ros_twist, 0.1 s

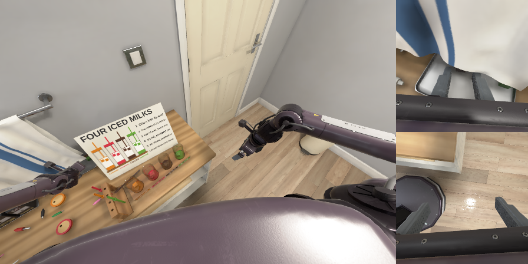R 388 -275 166, 20 16 -97, 64 -77 0, 110. L 497 620 34, 53 55 -64, 72 -70 0, 34. Base. Camera 126 -12 745, 57 -10 -82, -18 -98 0

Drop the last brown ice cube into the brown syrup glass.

right_twist: {linear: {x: 0.000, y: 0.000, z: 0.000}, angular: {x: 0.00, y: 0.00, z: 0.00}}
right_gripper: {position: 0.110}
left_twist: {linear: {x: 0.026, y: 0.031, z: -0.032}, angular: {x: 0.00, y: 0.00, z: 0.00}}
left_gripper: {position: 0.031}
cmd_vel: {linear: {x: 0.000, y: 0.000}, angular: {z: 0.00}}
